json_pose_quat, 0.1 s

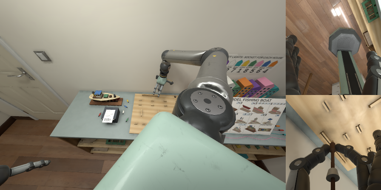R 365 -636 145, -1 6 -100, -11 99 6, 6, tips 0 -14 144, 23 79 145, 0 10 146, -23 77 145. L 432 222 303, 0 0 -100, 0 -100 0, 126, tips 0 76 145, 23 -74 147, 0 -74 147, -23 -74 147. Base. Head -51 49. Camera 103 -63 767, 41 -51 -75, -78 -63 0
{"right": {"position": [0.365, -0.636, 0.145], "rotation": [0.001, 0.057, -0.998, -0.030], "gripper": 0.006, "thumb": [0.000, -0.014, 0.144], "index": [0.023, 0.079, 0.145], "middle": [0.000, 0.010, 0.146], "ring": [-0.023, 0.077, 0.145]}, "left": {"position": [0.432, 0.222, 0.303], "rotation": [0.001, -1.000, 0.000, 0.001], "gripper": 0.126, "thumb": [0.000, 0.076, 0.145], "index": [0.023, -0.074, 0.147], "middle": [0.000, -0.074, 0.147], "ring": [-0.023, -0.074, 0.147]}, "base": [0.000, 0.000, 0.000], "head": [-0.889, 0.850]}

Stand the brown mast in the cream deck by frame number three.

{"right": {"position": [0.404, -0.598, 0.155], "rotation": [0.003, 0.092, -0.995, -0.030], "gripper": 0.000, "thumb": [0.000, -0.004, 0.140], "index": [0.023, 0.080, 0.145], "middle": [0.000, -0.007, 0.138]}, "left": {"rotation": [0.000, -1.000, 0.000, 0.002]}, "head": [-0.887, 0.850]}
